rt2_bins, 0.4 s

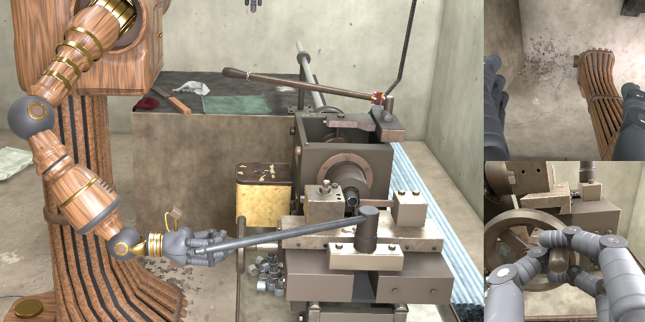R 385 -600 218, 100 2 0, 2 -100 0, 14, tips 0 -15 144, 23 -13 125, 0 16 147, -23 -13 125. L 435 369 605, 0 0 -100, 0 -100 0, 126, tips 0 76 145, 23 -74 147, 0 -74 147, -23 -74 147. Camera 418 -1772 924, 0 92 -39, 100 1 2

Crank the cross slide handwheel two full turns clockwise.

0 128 125 87 128 128 128 235 128 119 130 128 125 125 128 128 128 128 128 128 128 128 128 128 128 128 0 128 128 128 128 128 128 128 128 128 128 128 128
